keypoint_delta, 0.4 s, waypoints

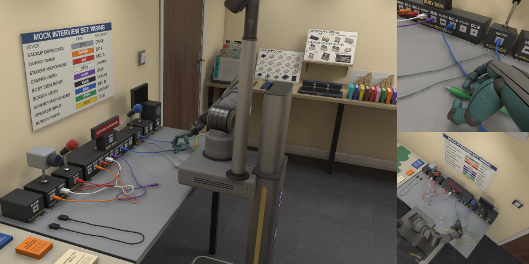R -68 790 1776, -15 84 -53, -96 0 27, 12, tips 15 22 90, 14 57 91, 5 36 63. Base. Camera 806, 1 36 93, 100 -4 0

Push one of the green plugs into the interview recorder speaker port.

R489518503496499501504499498t500500500m500500500 B500500500
